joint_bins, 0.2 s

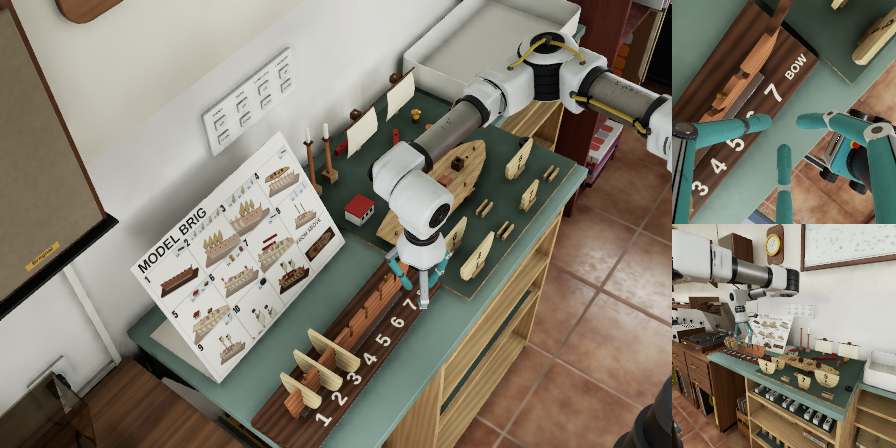R joints 82 39 -92 101 -102 90 70, 479 -131 942, 2 -12 -99, -99 12 -4, 29, tips 0 -21 200, 18 11 200, -18 11 200. Torso joints 438. Base. Camera 291 669 2112, 26 -59 -76, -94 -34 -6

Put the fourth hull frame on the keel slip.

124 153 128 141 129 126 135 43 128 128 128 128 128 128 128 128 128 128 128 128 128
